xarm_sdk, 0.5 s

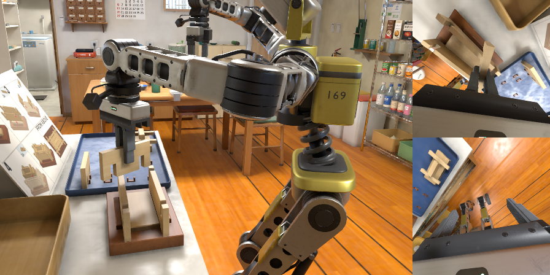R 374 -208 274, 0 0 -100, -14 -99 0, 110. L 379 398 142, 1 0 -100, 87 -50 1, 11. Camera 63 1058 423, 20 -93 -31, -98 -22 2
right.set_servo_cartesian([374.0, -208.3, 274.5, -179.9, 0.1, -8.2])
right.set_gripper_position(850)
left.set_servo_cartesian([379.1, 397.6, 142.5, 179.6, -0.5, 60.2])
left.set_gripper_position(88)

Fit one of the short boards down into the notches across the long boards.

right.set_servo_cartesian([373.9, -208.2, 274.5, -179.9, 0.0, -8.2])
left.set_servo_cartesian([334.4, 450.5, 140.8, 179.8, -0.7, 38.7])
left.set_gripper_position(0)
